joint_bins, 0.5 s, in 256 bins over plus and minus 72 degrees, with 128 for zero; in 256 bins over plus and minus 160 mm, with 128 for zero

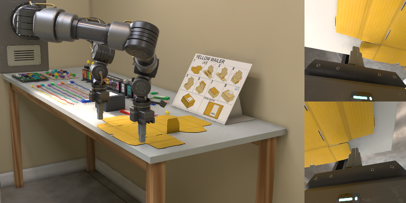R joints 84 39 -117 106 -60 -13 -34, 457 -283 31, 1 1 -100, 16 -99 0, 0. L joints 80 10 -112 108 -70 -18 16, 399 85 32, 1 0 -100, 16 -99 1, 0. Torso joints 845. Base. Camera -184 -1917 595, 37 90 -23, 92 -38 1

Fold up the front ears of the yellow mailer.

122 125 128 123 132 125 126 0 123 125 126 120 131 126 123 0 128 128 128 128
